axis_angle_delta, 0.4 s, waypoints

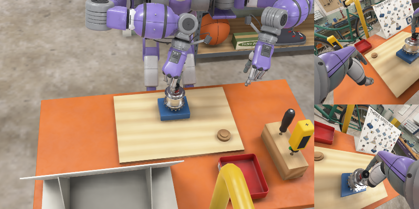R 494 -61 150, 0 1 -100, 86 -52 -1, 14, tips 14 27 124, 15 65 125, 7 45 63, -10 42 56. L 473 201 158, -5 -26 -97, -98 17 0, 33, tips 15 -13 124, 15 -80 126, 6 -44 74, -10 -40 66. Camera 1425 -242 1119, -66 8 -75, 10 99 2

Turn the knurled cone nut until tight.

right position: 0.0 0.0 0.0; rotation: -0.05 0.00 -1.00 14.0; gripper: 1.4; thumb: 0.0 -0.1 0.0; index: 0.0 0.2 0.0; middle: 0.0 -0.1 0.0; ring: 0.1 -0.1 0.0
left position: 0.0 0.0 0.0; rotation: -0.78 -0.62 -0.01 0.1; gripper: 3.3; thumb: 0.0 0.0 0.0; index: 0.0 0.0 0.0; middle: 0.0 0.0 0.0; ring: 0.0 0.0 0.0
